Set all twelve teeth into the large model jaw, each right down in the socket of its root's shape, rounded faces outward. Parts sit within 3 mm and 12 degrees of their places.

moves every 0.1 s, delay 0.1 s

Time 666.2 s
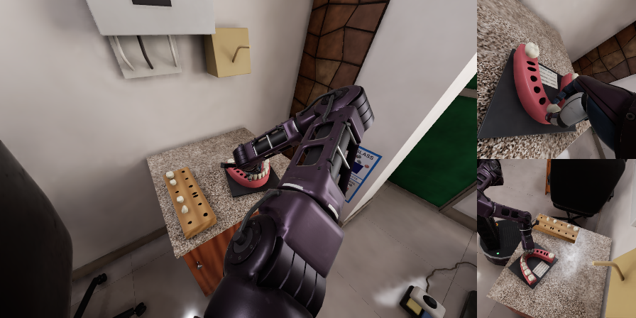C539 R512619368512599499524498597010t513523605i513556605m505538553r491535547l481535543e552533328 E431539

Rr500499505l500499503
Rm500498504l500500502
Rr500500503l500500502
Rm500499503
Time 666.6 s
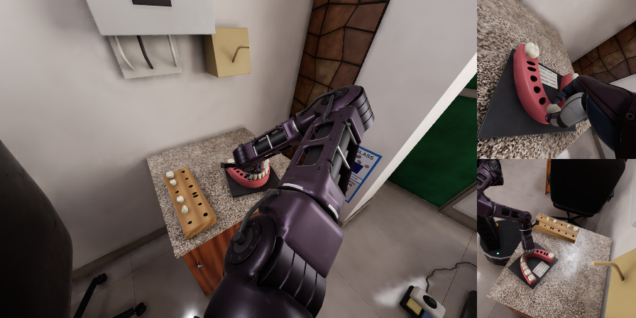C539 R512619368512599499524498597010t513523604i513556606m505535558r491534552l481534546e552533328 E431539

Rr500500502
R499493499t500494500i500506500l501500501
R499482499m500501501l501500501
R491474499500491499500m500501501r500500501l500500501
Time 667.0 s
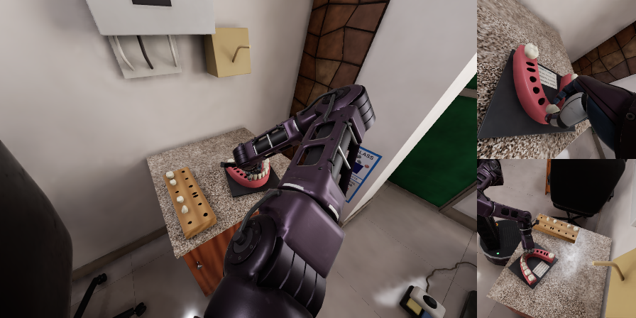C539 R512617368512599499524498597014t513520605i513559606m505535560r491534554l482533548e552533328 E431539

R476473499499477497500m500501501l500500501
R463480498499464495500m500501502l500500502
R455490496500456494500r500499501
R452497492501452494500
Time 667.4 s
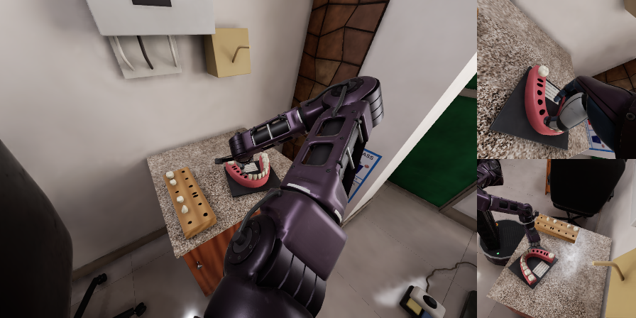C539 R502608368516599503489499599019t513517604i513562606m505536562r491534555l482533549e553529326 E431539

R452500488502451495500
R454500483502452495500
R456500478503452495500
R457500473504452496500
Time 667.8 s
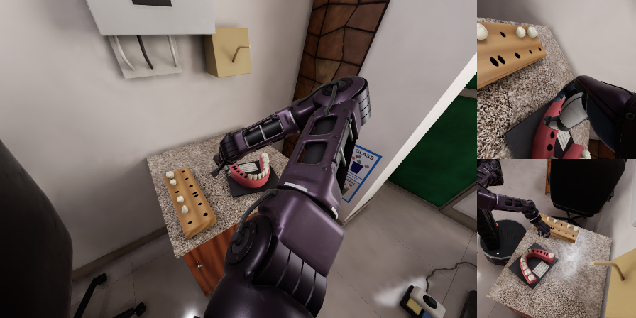C539 R483607363518597517430501571020t513517604i513562606m505536563r491533556l482533550e550529328 E431539

R459500467505452497500
R460501461506451498500
R462501457506452499500
R463502454505452500500
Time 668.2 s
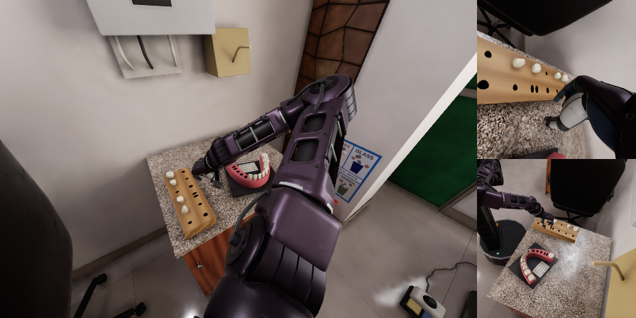C539 R467607351506594533401502512020t513517604i513562606m505536563r491533556l482533550e545529331 E431539

R464503451505453501500
R470509457504460501500
R480515469503472501500
R489516483501485501500
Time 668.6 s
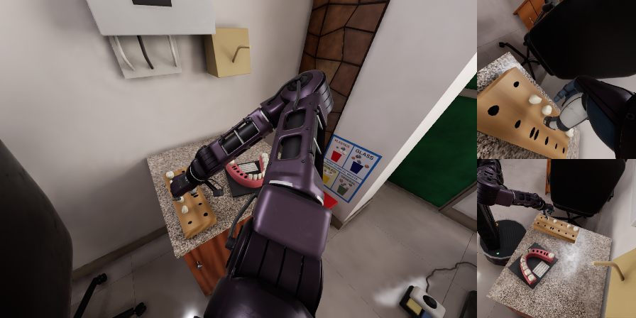C539 R454610334484592537411503455020t513517604i513562606m505536563r491533556l482533550e535528336 E431539

R496509493500494501500
R499503497
hold
hold
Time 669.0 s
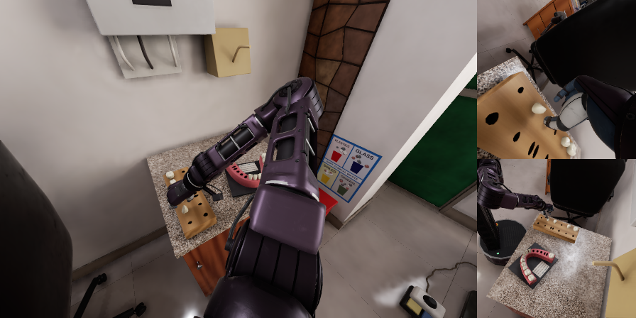C539 R452613331480591536415502447020t513517604i513562606m505536563r491533556l482533550e532532338 E431539

R499508499
R499516499
R500520499
R500518500t500501500i500498500
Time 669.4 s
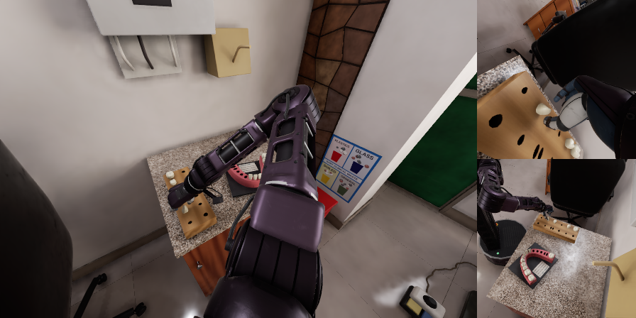C539 R452617331480591536415502447020t513517604i513562606m505536563r491533556l482533550e532536339 E431539

R499512499t500505499i500494499m500500499r500500499l500500499
R500507499500500500500t500504500i500496500m500501500l501500500
R500503499t500505499i500495499m500500499
Rt500501500i499500500m500500501
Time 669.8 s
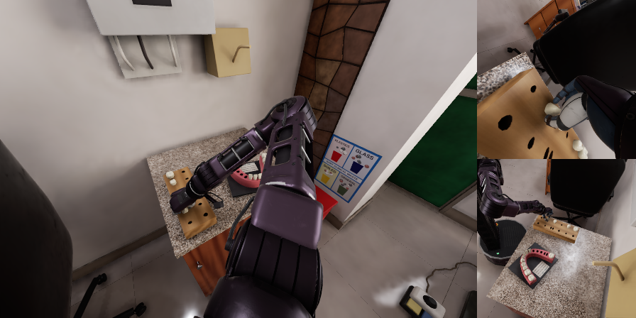C539 R452622331480591536415502447014t513520604i513558605m505537562r491533555l482533550e533542341 E431539

Rt500503499i500496499m500499500
Rt500502501i500497501m500500501
hold
Rt500502501i500497501
Rt500504500i500499500
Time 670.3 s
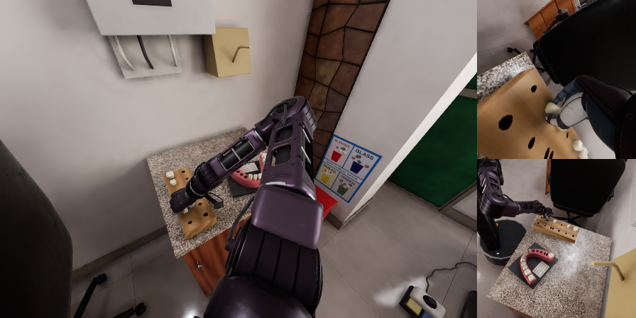C539 R452622331480591536415502447010t513523604i513555606m505536563r492533555l482533550e533542341 E431539

Rt500502499i500497499
Rt500506499i501492498m500500499l500500499
Rt501509497i502488496m500500497r500500498l500500498
hold
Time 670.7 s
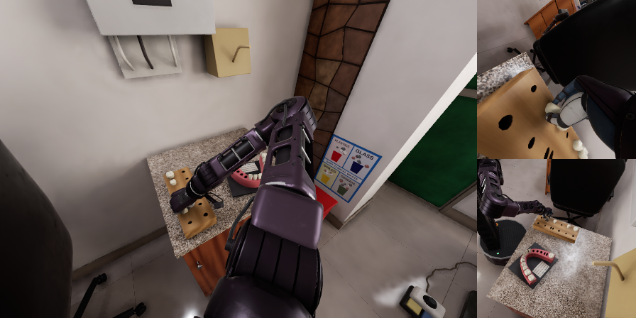C539 R452622331480591536415502447008t513524605i513553606m505537562r492533555l482533550e533542341 E431539

Rt501511497m500500497r500500497l501500498
Ri501491497m500500497l501500498
Rr500500498
Rt501512497i501490497m500500497r500500498l500500498
Rr500500498l500500498
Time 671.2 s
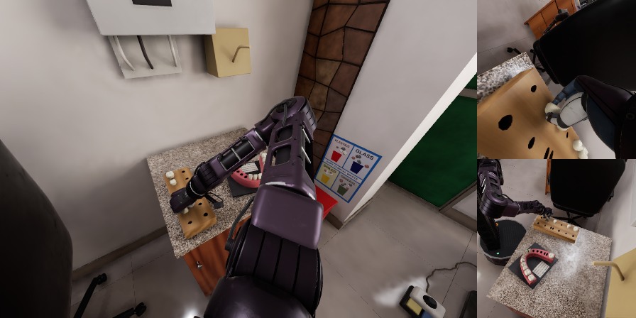C539 R452622331480591536415502447007t513524604i513552605m505537558r492533552l483533547e533542341 E431539

Rm500500497r500500498
R499494499i502489497r500500498l500500498
R499483499m500500498r500501498
R499472499i502488496m500501498l500501499
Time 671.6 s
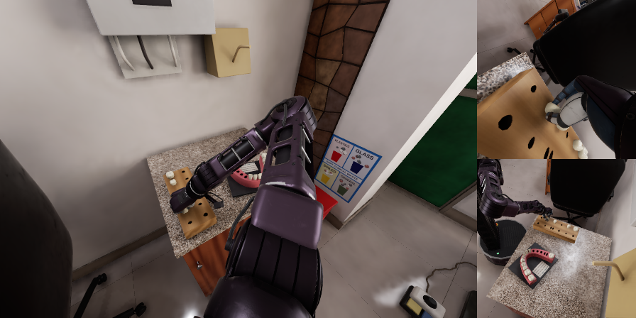C539 R452621331480591536415502447007t513525604i513553605m505537555r492533550l482533545e533542341 E431539

R500466499t501512496l500501499
R502462505500505500500i502487496r500501499
R506459517500515500500t501513496l500501499
R511467531500527500500
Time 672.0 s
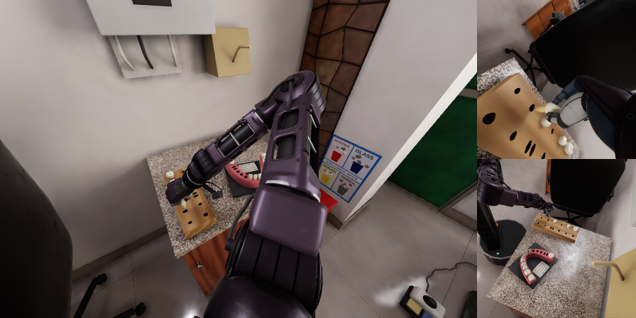C539 R452608332481591536414502449007t513525604i513552605m505538553r492534548l482534543e532526336 E431539

R516482544500539500500r500501499
R520495550500546500500
R522500551500549500500
R523500546501549500500
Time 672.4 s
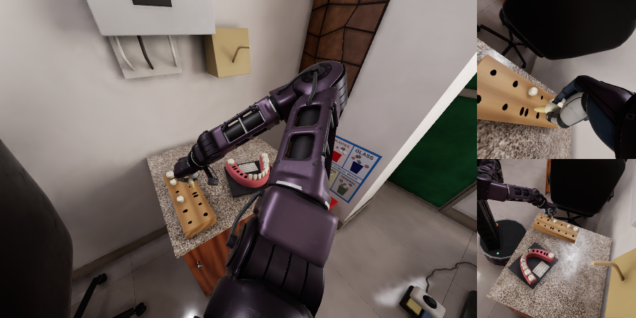C539 R459599348500592540400502495007t513525604i513552606m505538553r492535547l482535543e540525332 E431539

R525500541501549499500
R527500536501549499500
R531500530501550499500
R534500524501550499500e487500506
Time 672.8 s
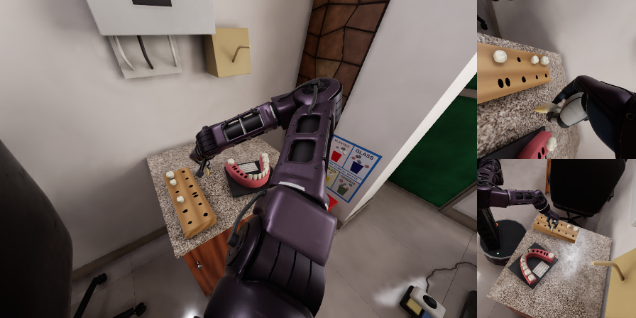C539 R470599365525592531419502558007t513525604i513552606m505538553r492535547l482535543e540532335 E431539

R537501518500549499500e481484502
R538500512501549499500e476472498
R541500506501549499500e473467495
R542500502500548499500e471465492
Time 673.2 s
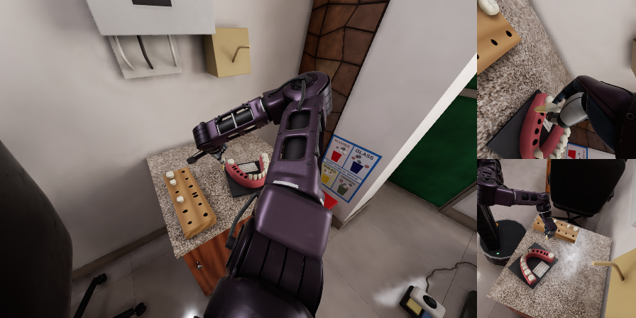C539 R485599372539592508475503597007t513525604i513552606m505538553r492535547l482535543e534527335 E431539

R544500499500547499500e469466490
R539502497500541499500e469474491
R530505497500532499500e473483495
R518505497500520500500e481492498
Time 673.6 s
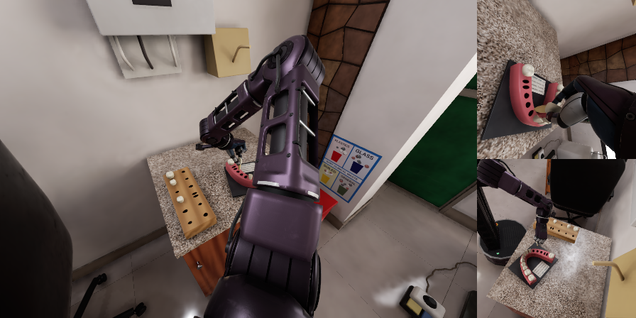C539 R502600371537591483537502593007t513525604i513552606m505538553r492535547l482535543e522514332 E431539

R508503498
R503501499500502499500
hold
hold
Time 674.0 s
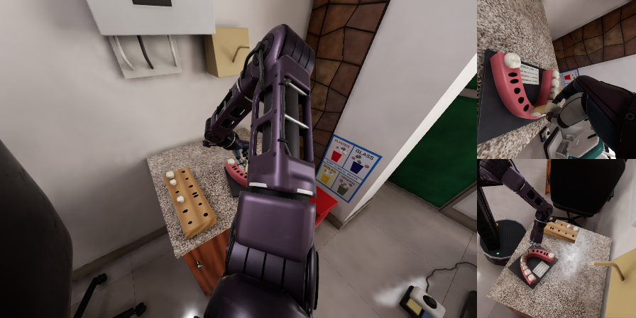C539 R507602371533591477553502585007t513525604i513552606m505538553r492535547l482535543e518512331 E431539

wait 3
R500499499
Rt502512496r499501500
hold
hold
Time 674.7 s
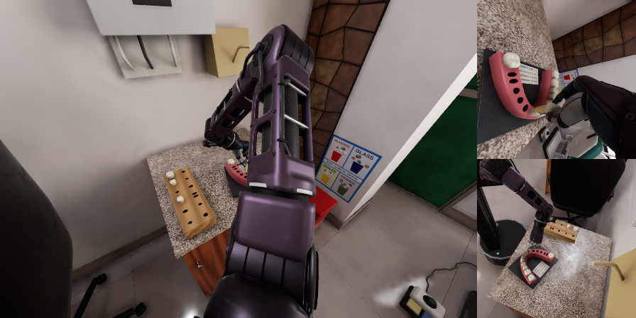C539 R507601371534591477553502585007t513525604i513552606m505538553r492536547l482535543e518512331 E431539

R500506498504500499500
R500513497507501499500
R500517498
R499517499
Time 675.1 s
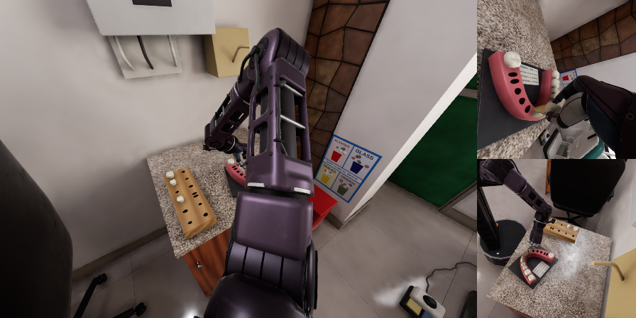C539 R507605371535592482553497585007t513525604i513552606m505538553r491536547l482535543e516513332 E431539

R500516499
R500515499
R500516499
R499518499
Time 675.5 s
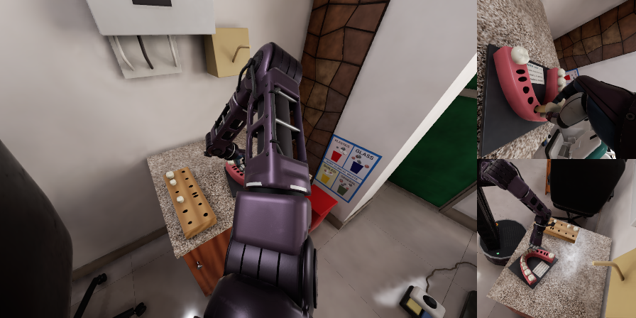C539 R507611371535592482553497584007t513525604i513552606m505538553r491536547l482535543e515517335 E431539

R499516499
R500512499
R500507499e496505503
R499504499t501509498i501490497
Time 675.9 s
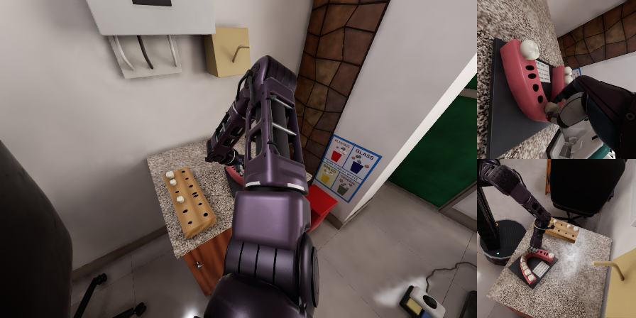C539 R507618370535592482553497584007t513525604i513553606m505538553r491536547l482535543e515523338 E431539

Rt500503499i500496499
Rt500499500i500501500
R500500499t500497500i500503500
Rt500496500i500504500
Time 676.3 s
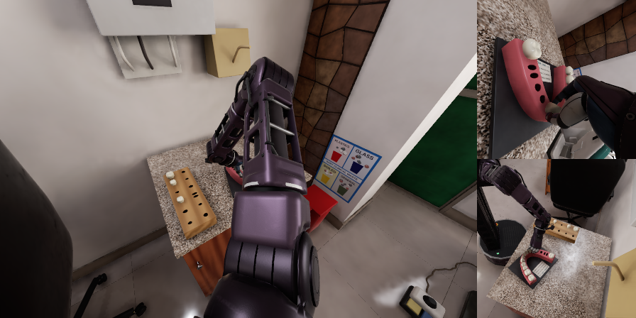C539 R507618371534592482553497584009t513524604i513554606m505538553r491536547l482535543e513523338 E431539

hold
Rt500499500i500503500
Rm500499504r500500503l500500501
Rm500500505l500498505
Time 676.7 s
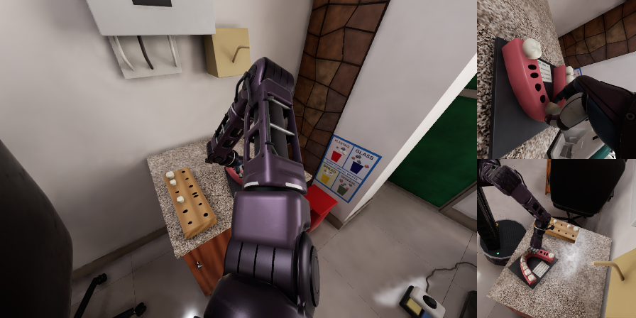C539 R507619370534592482553497584014t513521604i513558606m505538553r491536547l482535543e514523338 E431539

Rm500500505r500498506l500499503
Rt500499500m500500505r500499503l501499505
Rm500500502r500500503
Rm500500502r500500502l501499503
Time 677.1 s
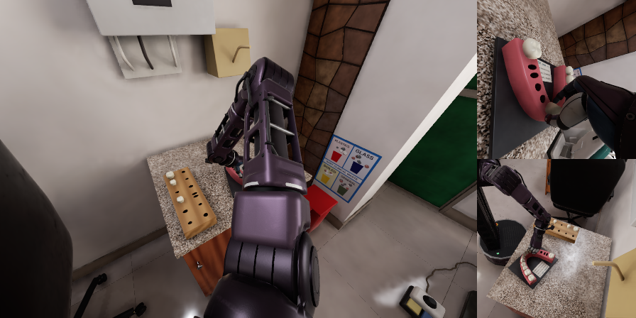C539 R507619370534592482553497584014t513521604i513559606m506537560r491535552l482533547e514523338 E431539

Rm500500502l500500501
R500493499t500496500i500503499l500500501
R500482499r500500501
R493474496501491501500
R481473489502476504500r500499501
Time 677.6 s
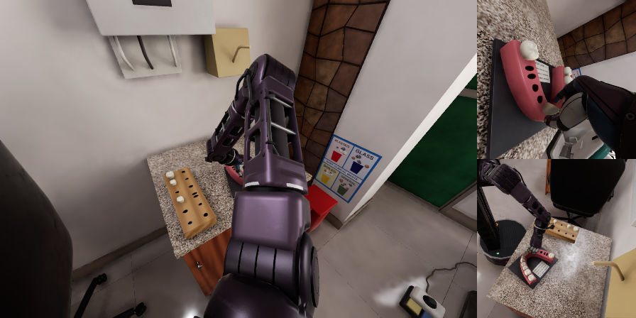C539 R507616370534592482553497585018t513518604i513560605m506537562r491535554l482533549e514521337 E431539

R470479483503463507500
R465489480502457509500
R464497480500454510500
R464500481498453510500
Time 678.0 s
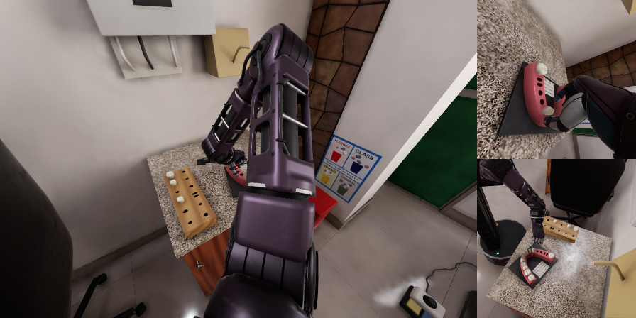C539 R497608366531595500512496599020t513517604i513562605m506537562r491534555l482533550e518511331 E431539

R463500481496452509500e525500494
R463500481495453509500e522502495
R463500481494452508500e519505497
R463500482493452508500e514507501
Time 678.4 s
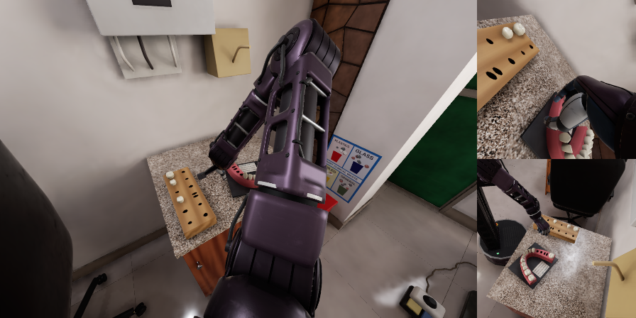C539 R481607359514598511450498586020t513517604i513562605m506537562r491534555l482533550e527510328 E431539

R463500484491452506500e503508505
R463500484491452504500
R462500484490453503500
R461500484490453502500
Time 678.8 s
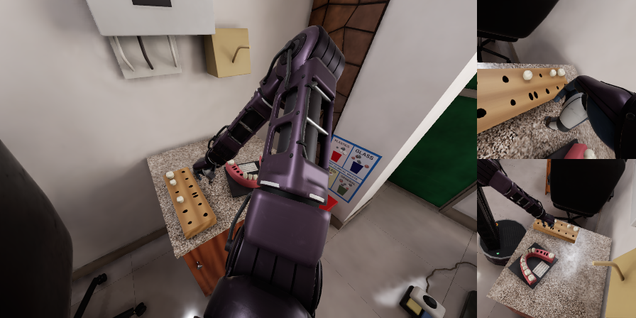C539 R466607352501600504407500536020t513517604i513562605m506537562r491534555l482533550e528512329 E431539

R461501485489453500500e460517518
R462503485490454498500
R468508487492461498500
R476514490494472498500
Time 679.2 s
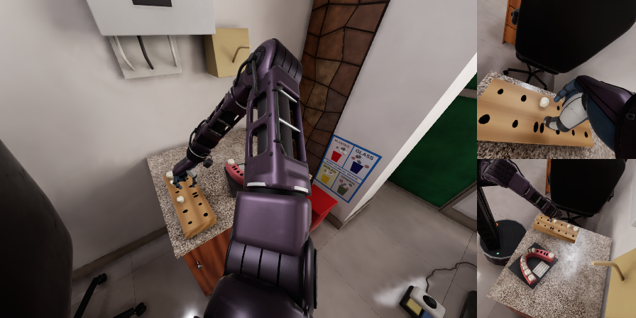C539 R451608345503600491404501472020t513517604i513562605m506537562r491534555l482533550e512517335 E431539

R486514494496483499500
R494508497
hold
hold
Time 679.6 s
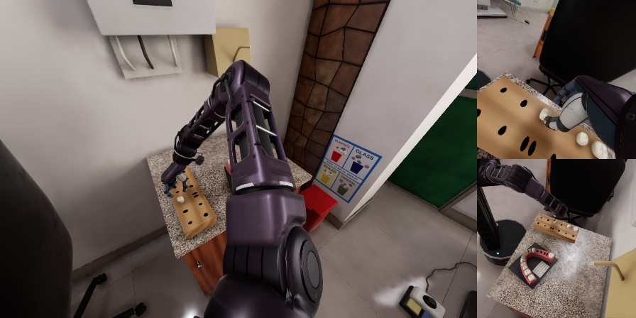C539 R445613342509599487416501446020t513517604i513562605m506537562r491534555l482533550e502525338 E431539

hold
R500508500
R500516500
R500520500
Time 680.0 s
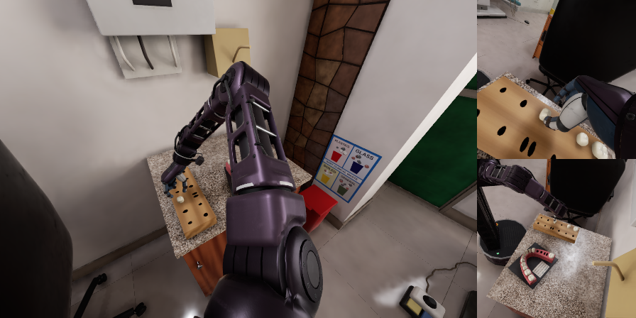C539 R445614342508599487415500447020t513517604i513562605m506537562r491534555l482533550e502526339 E431539

R500517499t500503500i500497500
R500512499t500504500
R500507499t500503500
Rt500503500i500498500
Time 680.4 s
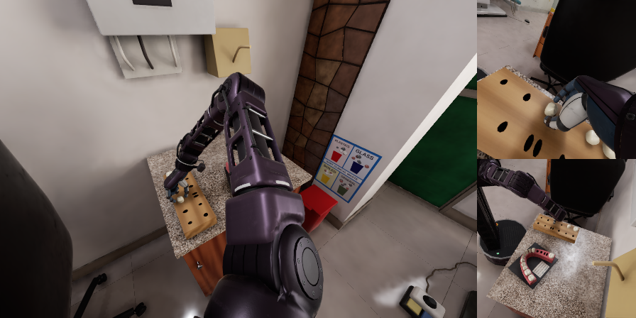C539 R445621342509599487415500447017t513519604i513560605m506537562r491534555l482533550e500531341 E431539

Rt500500501i499500500
Rt500503500i500497500
hold
Rt500505500i500497501
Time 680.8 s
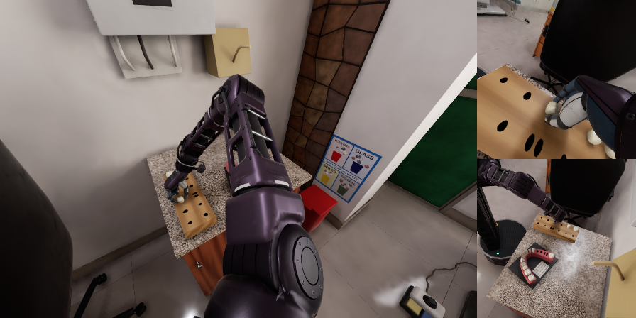C539 R445621342508599487415500447013t513521604i513558605m506537562r491534555l482533550e500531341 E431539

Ri500497500
Rt500504500i500496500
Rt500502499i500497499
Rt500506498i501493498m500500499r500500499l500500499
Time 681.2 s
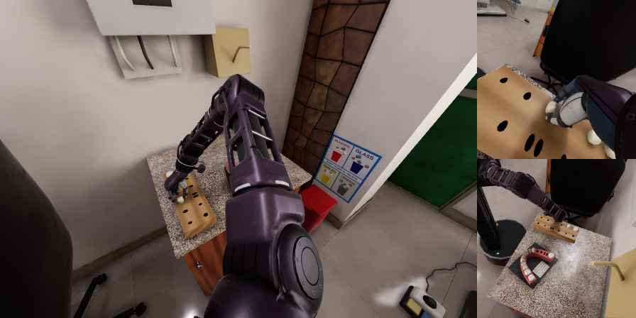C539 R445621342508599487415500447010t513524605i513556606m506537562r491534555l482533550e500531341 E431539

Rt501511497i502489497m500500497r500500497l501500498
hold
Rt501512497i501489497m500500497l501501498
Rm500500497r500500498l501500498
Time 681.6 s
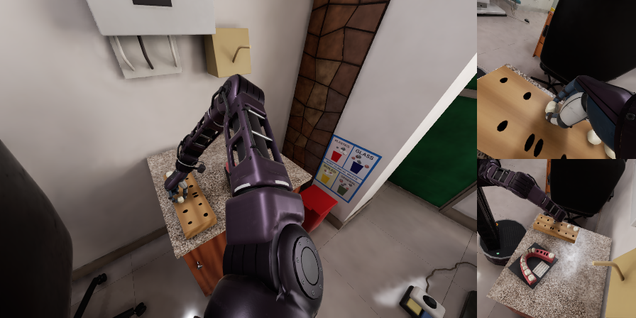C539 R445621342508599487415500447009t513524604i514554605m506537559r491534553l482533548e500531341 E431539

Rr500500498
Ri502489497m500500497r500500498l500500498
Rt501512496r500500498l500500498
R500498499m500500498r500500498
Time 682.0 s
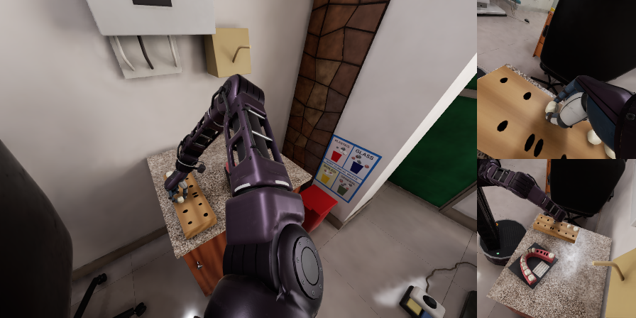C539 R445621342508599487415500447009t513524604i513554605m506537556r492534551l482533546e500531341 E431539

R500488499m500500498r500501498l500500498
R500476499
R500465499
R502461500500503500500
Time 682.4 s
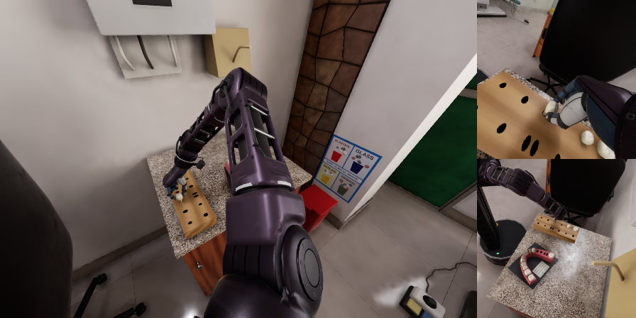C539 R445615342508599487415500447008t513525604i513554605m506537554r492534549l482533544e501528340 E431539

R512461505500516500500m500501499r500501499l500501499
R522466511500531500500
R531478515500543500500
R535491517500548500500
